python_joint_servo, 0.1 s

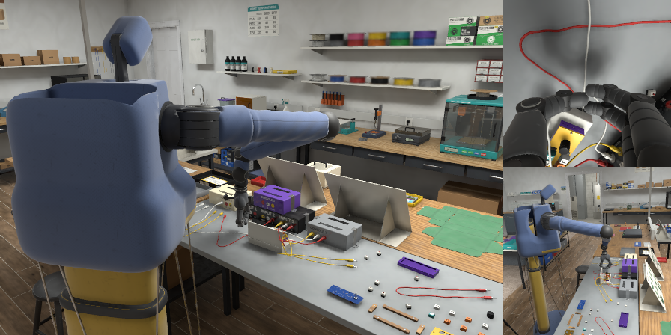R joints 83 45 -112 115 -66 -19 156, 627 -239 58, 5 0 -100, 100 1 5, 0, tips 0 -10 157, 15 6 160, -15 6 160. Torso joints 904. Base. Camera -1071 -642 890, 93 19 -30, 20 -98 -1
arm.servo_j([1.451, 0.792, -1.955, 2.002, -1.153, -0.323, 2.728])
arm.gripper.move(0.000)
arm.move_thumb(0.000, -0.010, 0.157)
arm.move_index(0.015, 0.006, 0.160)
arm.move_middle(-0.015, 0.006, 0.160)
torso.move(0.904)
base.move(0.000, 0.000, 0.000)

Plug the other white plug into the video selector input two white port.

arm.servo_j([1.415, 0.773, -1.962, 2.032, -1.091, -0.504, 2.748])
arm.move_thumb(0.000, 0.001, 0.150)
arm.move_index(0.015, -0.003, 0.154)
arm.move_middle(-0.015, -0.003, 0.154)
